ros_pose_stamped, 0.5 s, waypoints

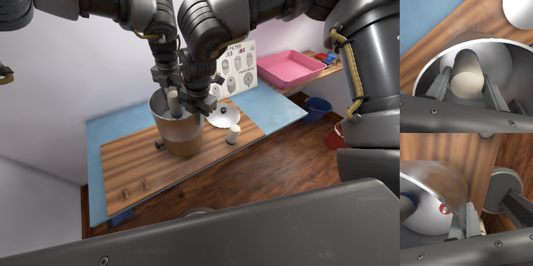R 443 -69 240, 0 -1 -100, -76 -65 0, 3. L 559 9 262, -1 0 -100, -52 -85 0, 51. Base. Camera 122 -14 607, 58 -11 -81, -19 -98 0
right_pose: {position: {x: 0.4432, y: -0.0690, z: 0.2405}, orientation: {x: 0.908, y: -0.419, z: 0.002, w: 0.002}}
right_gripper: {position: 0.0031}
left_pose: {position: {x: 0.5594, y: 0.0095, z: 0.2620}, orientation: {x: -0.963, y: 0.271, z: 0.003, w: 0.000}}
left_gripper: {position: 0.0511}
base: {forward: 0.0000, left: 0.0000, turn_left: 0.000}

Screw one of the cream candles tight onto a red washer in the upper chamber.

right_pose: {position: {x: 0.4429, y: -0.0685, z: 0.2424}, orientation: {x: 0.909, y: -0.417, z: 0.002, w: 0.001}}
right_gripper: {position: 0.0000}
left_pose: {position: {x: 0.5606, y: 0.0094, z: 0.2598}, orientation: {x: -0.659, y: 0.752, z: 0.002, w: 0.001}}
left_gripper: {position: 0.0457}
base: {forward: -0.0001, left: 0.0000, turn_left: 0.000}
